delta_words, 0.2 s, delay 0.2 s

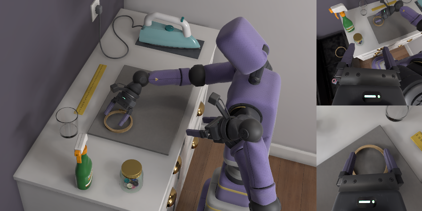R -91 1292 1208, -54 63 -56, -72 0 69, 68. L 176 991 905, -67 53 52, 66 11 74, 68. Camera 2181, 4 71 70, 100 -6 0

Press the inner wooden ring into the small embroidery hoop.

R right 2 near 6 tipaway 0 L right 0 tipaway 0
